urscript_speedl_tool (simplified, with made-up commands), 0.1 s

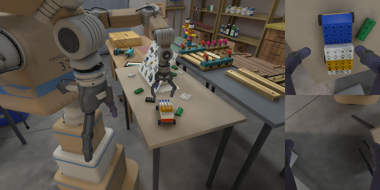R -110 298 295, 0 100 0, 25 0 97, 126, tips 0 -74 146, 0 74 147. L 97 477 732, 0 100 0, 100 0 -2, 75, tips 0 46 145, 0 -45 146. Base. Camera 604, -2 54 84, 100 3 0

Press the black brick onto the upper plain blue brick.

right: speedl(in_tool([0.003, 0.007, -0.002, 0.00, 0.00, 0.00]), a=5)
right: rq_move(0)
right: set_thumb([0.000, 0.000, 0.000])
right: set_index([0.000, 0.000, 0.000])
left: speedl(in_tool([0.205, -0.115, 0.021, 0.01, 0.01, 0.30]), a=5)
left: rq_move(103)
left: set_thumb([0.000, 0.000, 0.000])
left: set_index([0.000, 0.000, 0.000])
set_base([0.000, 0.000, 0.00])
